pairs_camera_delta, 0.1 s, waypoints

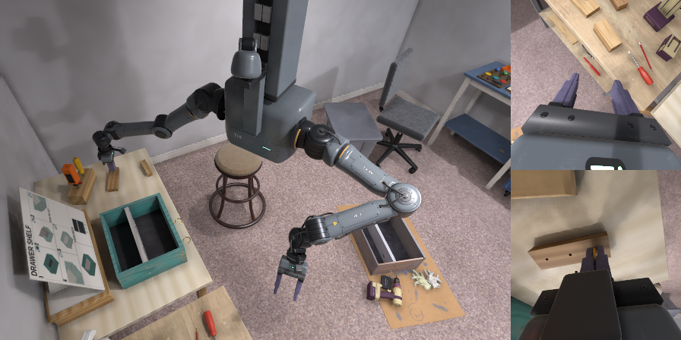R -782 -11 1744, -6 69 73, -20 -72 66, 7. L 107 434 1123, -24 96 13, -95 -26 18, 60. Base. Camera 2222, 5 -69 -72

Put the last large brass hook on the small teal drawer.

R: position x=+1 y=-12 z=-15 grip=-7 | L: position x=-1 y=+0 z=+0 rotation rx=+0.0 ry=+0.2 rz=+0.1 | base forward=+0 left=+0 turn_left=+0.0
